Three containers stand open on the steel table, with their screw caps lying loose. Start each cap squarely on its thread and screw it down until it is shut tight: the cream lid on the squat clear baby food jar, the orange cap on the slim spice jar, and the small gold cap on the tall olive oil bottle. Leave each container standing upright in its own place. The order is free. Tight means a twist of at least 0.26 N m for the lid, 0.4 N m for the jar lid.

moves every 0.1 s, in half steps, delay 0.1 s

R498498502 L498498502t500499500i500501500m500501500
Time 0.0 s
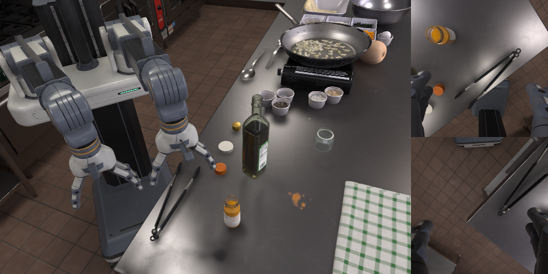C543 R429646364500600499594500535126t500425646i512574647m488574647e416591385 L475646376500600501406501465126t500575645i512426647m488426647e466589399

L501498506500498500500
L503498512500494500500
L507498523498486500500t500497501i500502501m500502501
L514500536498478500500t500491503i500507502m500507502
L519500549500470500500t500497501i500501501m500501501
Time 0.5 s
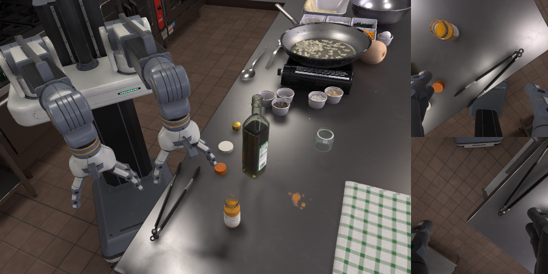C543 R429647364500600500594500535126t500425646i512574647m488574647e415591385 L476646379500600500409500458126t500573646i512428647m488428647e467589401

L523500556500464500500t500490503i500508502m500508502
L525502560500462500500t500501498i500501499m500501499
L525502560500462500500t500501497
L525502560500462500500t500502497i500500498m500500498
L526500562500462500500t500498499i500502499m500502499
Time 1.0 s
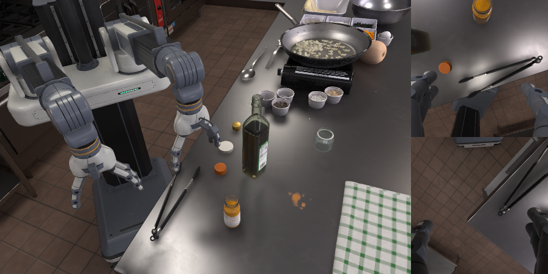C543 R429647364500600500594500535126t500425646i512574647m488574647e416591385 L483647394500600500428500430118t500568646i512433648m488433648e471591415

R505498505498506498500 L524500562502462500500t500496500i500503499m500503499
R512502508495514495500t500501500i500499500m500499500 L524502560502462500500t500495500i500504499m500504499
R528510516490528490500t500503501i500498501m500498501 L525502560500462500500i500504500m500504500
R544518525486544485500t500510503i500493502m500493502 L526502562500462500500t500497500i500505500m500505500
R561522534485558477500t500502501i500499501m500499501 L526504562500462500500t500498500i500506500m500506500
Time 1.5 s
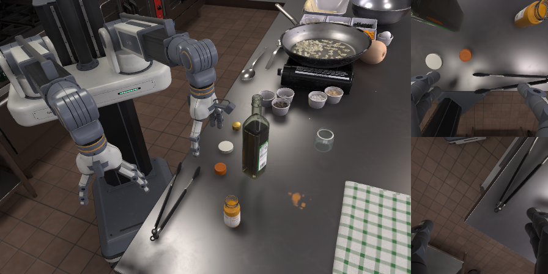C543 R434648366505600494598497520126t500427646i512572647m488572647e416592388 L490648410500600500457500409107t500562645i512439646m488439646e477592430

R575522541483568471500t500511503i500491502m500491502 L524508560500462500500t500497500i500505500m500505500
R582520546484572465500t500499498i500499499m500499499 L524514560500462500500t500492500i500505500m500505500
R584516549489574457500t500499497i500500498m500500498 L526520562502460500500t500497500i500506500m500506500
R583512553494572452500t500498497i500501498m500501498 L526526562502460500500t500493500
R584508555499570449500t500502499i500498499m500498499 L525532560500462500500t500498500i500505500m500505500
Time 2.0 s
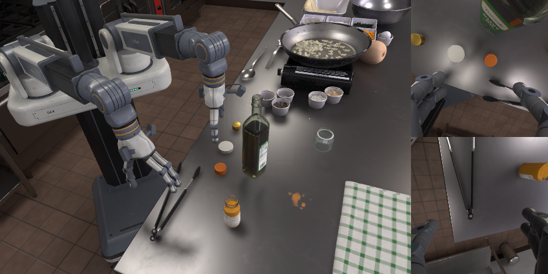C543 R456654377525593472585465460118t500432646i512567647m488567647e423601409 L498653427500600500493500400092t500556646i512447646m488447646e481596444

R584502557503566446500t500504500i500496500m500496500 L525536560500462500500t500494500i500501500m500501500
R585498559506564443500t500502500i500499500m500499500 L525536560500462500500t500494500i500508500m500508500
R584496564511560438500t500510502i500494502m500494502 L525534560500462500500t500499500i500505500m500505500
R581492568516556435500t500502500i500497500m500497500 L524534560502462500500t500498500i500505500m500505500
R579490571520552434500t500501499 L524534560502462500500
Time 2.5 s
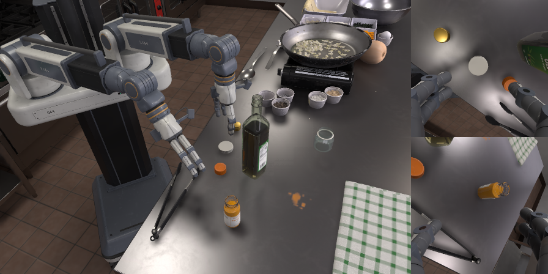C543 R480654392548575455522440423106t500440647i512562648m488562648e430610431 L505663443499600500529500404079t500550646i512454646m488454646e486604459

R578486573524548433500t500500499i500499499m500499499 L525534560500462498500t500491500i500508500m500508500
R576482577530544432500i500498499m500498499 L525534560500462498500t500498500i500504500m500504500
R575478582534540429500t500503500i500497499m500497499 L524534560500462500500t500492500i500505500m500505500
R567480580532532433500t500503500i500496500m500496500 L522532554500464500500t500498500i500504500m500504500
R557480571532526440500t500503500i500495500m500495500 L521528547502468500500t500488499i500512499m500512499
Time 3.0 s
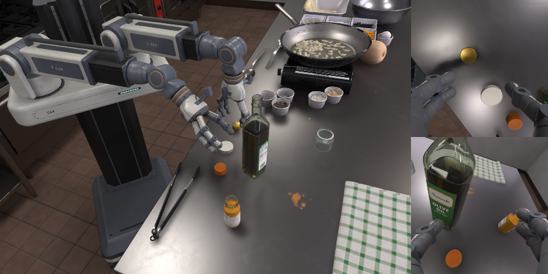C543 R502650412568551447457469415100t500441646i512558647m488558647e437618452 L512673459500600499561500420065t500543646i512460646m488460646e491612472

R543484554527518453500t500503500 L514520536502476500500t500495500i500503500m500503500
R527488537517510467500t500502500i500499500m500499500 L508512525500486500500t500493499i500505500m500505500
R513492520510506481500t500507501i500494501m500494501 L503504514500492498500t500501500i500497500m500497500
Rt500501500i500499500m500499500
Rt500505500i500494500m500494500 Li500497500m500497500
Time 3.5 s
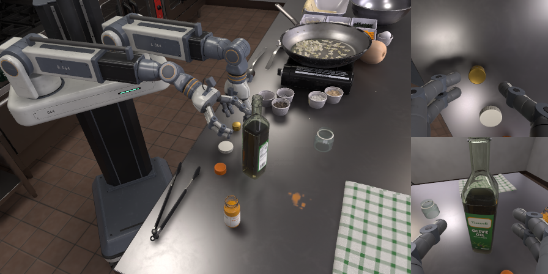C543 R511647423575537446442500419089t500447646i512552647m488552647e441623463 L515677466500600500573500432053t500536645i512466646m488466646e493616479

Rt500498499i500502499m500502499
hold
L498498500
Ri500502500m500502500
R496496499 L498496500
R494494501
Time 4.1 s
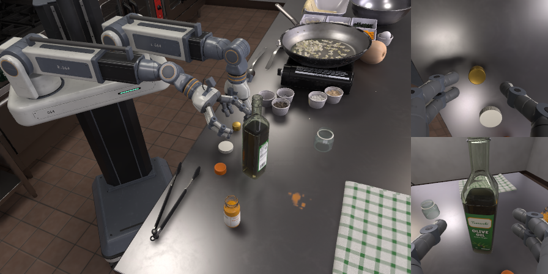C543 R511647423575537446442500419092t500445645i512554646m488554646e441623463 L515678466500600500573500431056t500537645i512464646m488464646e493616479

L496496501
hold
hold
R503500495500502500500i500499500m500499500 L498500500t500499500i500501500m500501500
R510502492500506500500t500502500 L498506500t500497500i500503500m500503500
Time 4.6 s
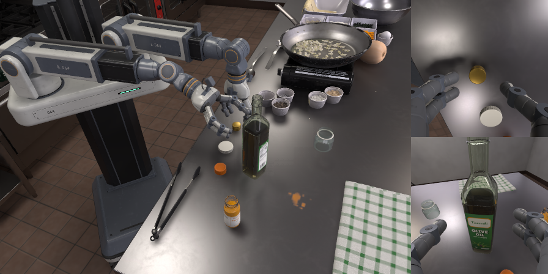C543 R511646423575537446442500419092t500445645i512554646m488554646e441623464 L515677466500600500573500431056t500537645i512464646m488464646e493616479

R518506488500508500500t500505501i500496501m500496501 L496512501t500494499i500504500m500504500
R523510483500510500500t500503500i500496500m500496500 L497518503t500497500i500503500m500503500
R528512477500508500500t500505500i500495500m500495500 L497524503t500495500i500504500m500504500
R531512475500506500500t500514500i500489500m500489500 L497528503t500487497i500510498m500510498
R529512475t500502500i500497500m500497500 L497528503t500498500i500502500m500502500
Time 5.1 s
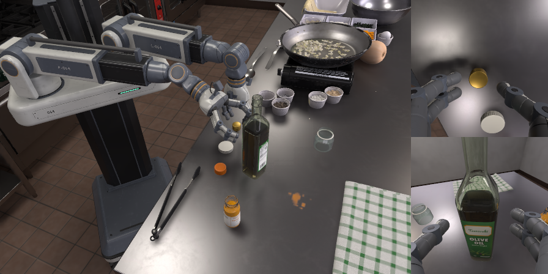C543 R516649419572538441437500423084t500450645i512550647m488550647e448625462 L515682466500600500573500431047t500532645i512468646m488468646e493620479

R526512478t500499500i500497500m500497500 L497522503t500492498i500507499m500507499
R518508482t500497500 L498514500t500503502i500500501m500500501
R512504489t500501500i500496500m500496500 L498506500t500496500i500503500m500503500
R503500495t500509500i500491500m500491500 Lt500504502i500499501m500499501
Rt500501500i500501500m500501500 Lt500503501i500499501m500499501
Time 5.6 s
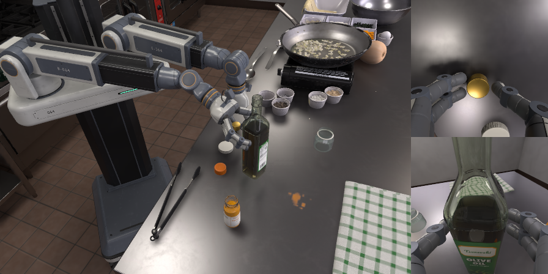C543 R523652413571538440435500424074t500453646i512544647m488544647e456628458 L515688467500600500573500431034t500525645i512474646m488474646e493624480

hold
R498498502t500499500i500502500m500502500 Lt500499500
Lt500494499i500504499m500504499
Lt500498500i500503500m500503500
R498496500 Lt500494499i500506499m500506499
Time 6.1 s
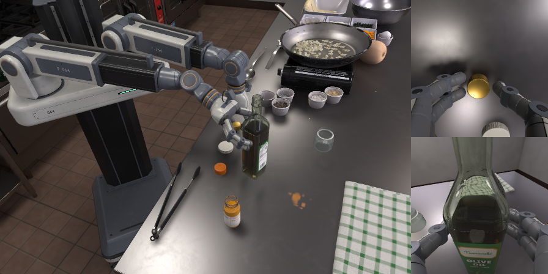C543 R523652413571538440435500424070t500456646i512543647m488543647e456628458 L514688467500600500573500431034t500526645i512474647m488474647e493624480

Rt500503500i500497500m500497500 L498498500t500498500i500502500m500502500
Rt500507500i500495500m500495500 Lt500495499i500503499m500503499
Rt500502500i500498500m500498500 Lt500490497i500507498m500508498
Rt500508499i500494499m500494499
Rt500500499i500499500m500499500 Lt500490496i500508498m500510497
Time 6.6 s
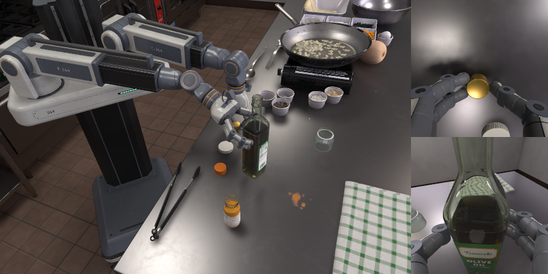C543 R523652413571538440435500424062t500461646i512539647m488539647e456628458 L515688467500600500573500431026t500521645i512479646m488478646e493624480

Rt500507499i500495500m500495500 Lt500483493i500513496m500515495
Rt500514498i500489499m500490499 Lt500482492i500514495m500516494
Rt500525494i500482496m500482496 Lt500481492i500515495m500517494
Rt500531491i500477495m500477495
Ri500477495
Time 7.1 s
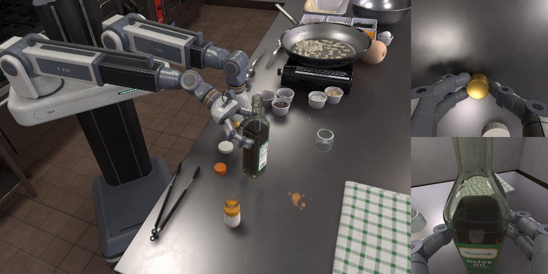C543 R523652413571538440435500424057t500463645i512537647m488536646e456628458 L515688467500600500573500431023t500519644i512480646m488479646e493624480

Rt500532490i500475494m500475494
hold
hold
hold
hold
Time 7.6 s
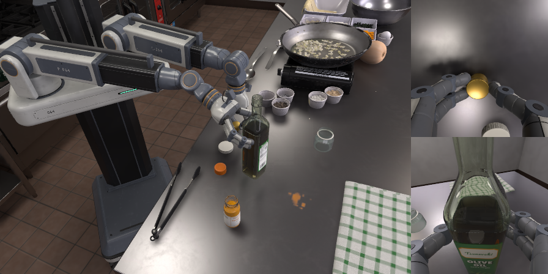C543 R523652413571538440435500424056t500464645i512537646m488536646e456628457 L515688467500600500573500431023t500520644i512480645m488479646e493624480

hold
hold
hold
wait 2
L498488500
L498478500
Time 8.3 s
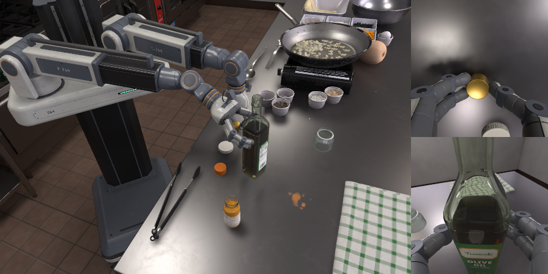C543 R523652413571538440435500424056t500464645i512537646m488536646e456628457 L515688467500600500573500431023t500520644i512480645m488479646e493624480

L499460494
L499442488500502500500
L501422477500504500500
L503408469500504500500
L504400460500506498500t500480492i500516495m500518494
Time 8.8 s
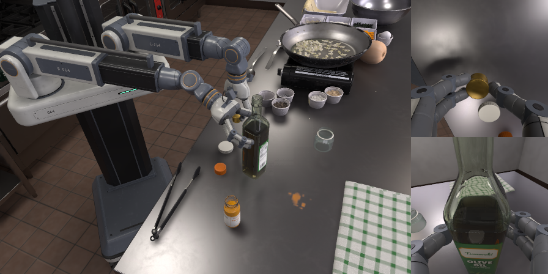C543 R523652413571538440435500424056t500464645i512537646m488536646e456628457 L515673463500600500571500430023t500520644i512480645m488479646e493615477

L504396454498508498500t500477490i500518494m500520493
L504394452498508498500t500474488i500520492m500522492
L506394452498506498500
L506396452498506498500
L503396450498508498500
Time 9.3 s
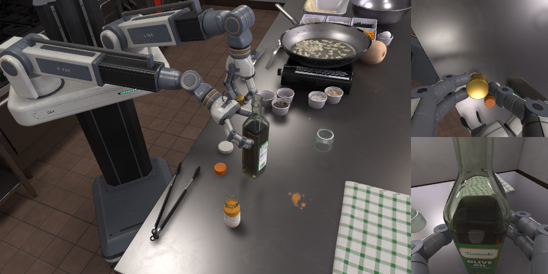C543 R523652413571538440435500424056t500464645i512537646m488536646e456628458 L517646450502600498567497426022t500519644i512480646m488479646e496593467

L503396450499508496500
L505398448499508496500
L503408440498510498500
L501422430498512500500
L500438418500514502500
